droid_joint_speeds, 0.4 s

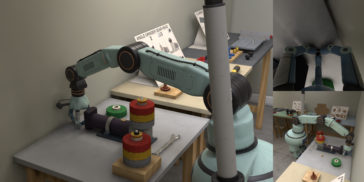R joints 9 67 42 2 63 53, 661 -107 -1, 0 1 -100, 46 -89 0, 13, tips 0 -15 132, 12 7 132, -13 7 132. Torso joints 267. Base. Camera -313 1078 747, 46 -81 -36, -87 -49 -2

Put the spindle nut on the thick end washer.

[0.00, -0.07, 0.04, 0.00, 0.03, 0.00, 1.00, 0.000, 0.000, 0.000, 0.000, 0.000, 0.000, 0.000, 0.000, 0.000, 0.000, 0.000, 0.000, 0.000]
